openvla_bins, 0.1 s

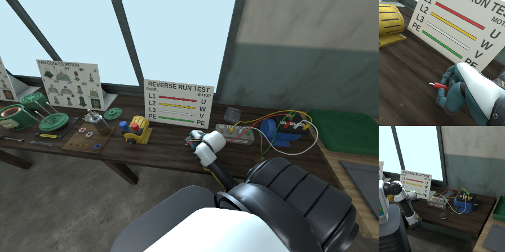R 8 103 708, -33 62 71, -14 -78 61, 1, tips 17 35 106, 20 57 107, 7 44 63, -10 42 56, -22 41 51. Base. Head -33 49. Camera 1442, 2 -63 -78

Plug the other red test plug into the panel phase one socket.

138 121 129 132 138 118 0 128 128 128 128 128 128 128 128 128 128 128 128 128 128 128 128 128 128 128 128
